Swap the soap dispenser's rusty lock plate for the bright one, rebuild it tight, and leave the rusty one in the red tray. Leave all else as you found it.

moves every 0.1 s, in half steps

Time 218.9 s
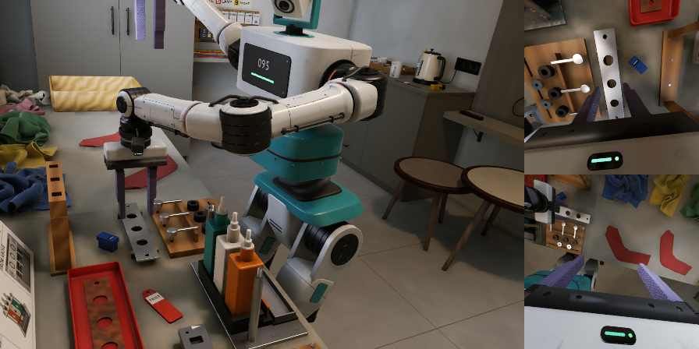C524 R427546554500600500446500584128e437510621 L438633479500600499410500457053e496558433

hold
hold
hold
L501516496500502500508
L503534494
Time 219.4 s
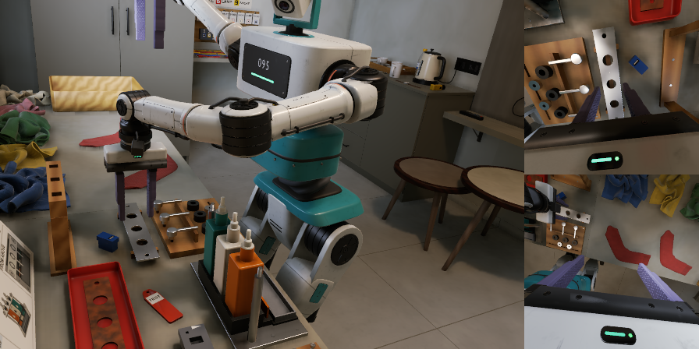C524 R427546554500600500446500584128e437510621 L437636478500600500409500458053e496559433

L503540494
L500534498
L500520500
hold
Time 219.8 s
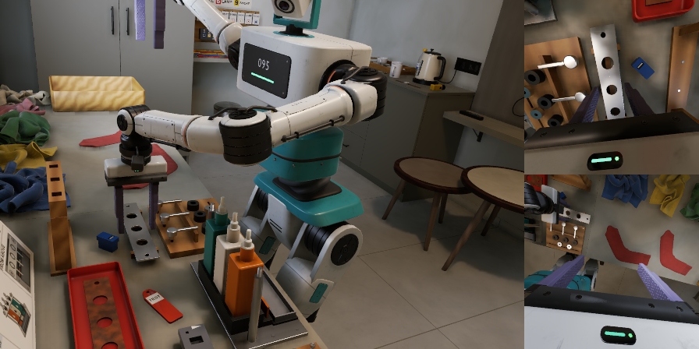C524 R427546554500600500446500584128e437510621 L438642478500600500409500458061e497563433

L500502500
hold
hold
hold
L500500500500502500460
